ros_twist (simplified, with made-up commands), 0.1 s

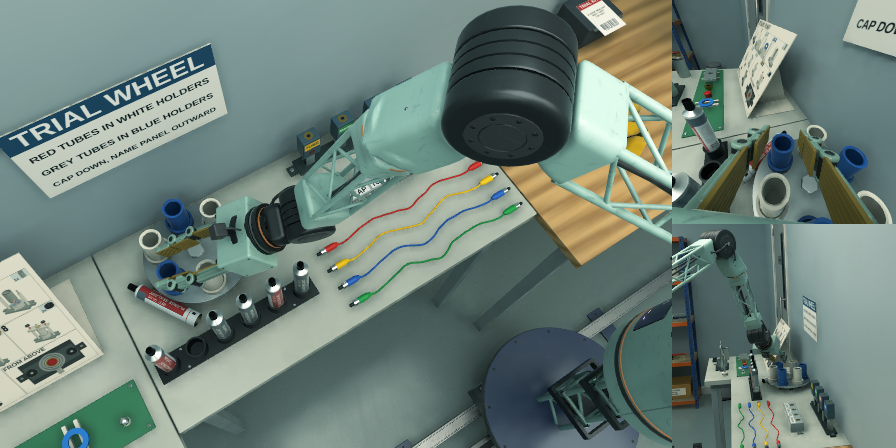R 725 804 1019, 36 73 -58, 90 -44 -1, 57. Base. Camera 263 751 2099, 31 -24 -92, -53 -85 4

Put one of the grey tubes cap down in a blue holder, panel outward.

twist: {linear: {x: -0.045, y: 0.009, z: 0.231}, angular: {x: 0.56, y: 0.56, z: -0.87}}
gripper: {position: 0.057}
cmd_vel: {linear: {x: 0.000, y: 0.000}, angular: {z: 0.00}}
